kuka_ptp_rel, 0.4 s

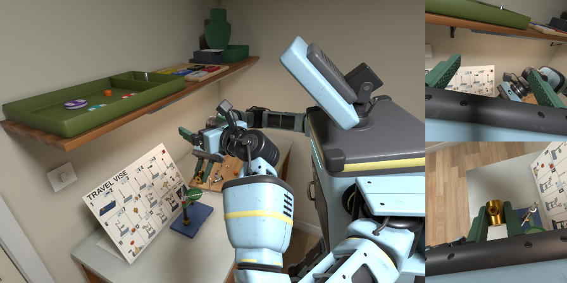R joints 93 30 -72 102 -92 60 -4, 495 16 272, 19 68 -70, 96 -28 -2, 26. L joints 95 52 -46 132 56 -53 -133, 451 105 525, 74 -67 -7, -68 -74 1, 110. Torso joints 495. Base. Camera 294 649 782, 20 -85 -48, -98 -21 -4

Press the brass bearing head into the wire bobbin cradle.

R: PTP_REL {A1 -0.49, A2 -3.04, A3 -0.84, A4 -4.09, A5 -0.92, A6 -0.68, A7 -1.42}
R: GRIP(0.0)
L: PTP_REL {A1 -0.08, A2 0.07, A3 0.00, A4 -0.04, A5 0.03, A6 0.11, A7 -0.06}
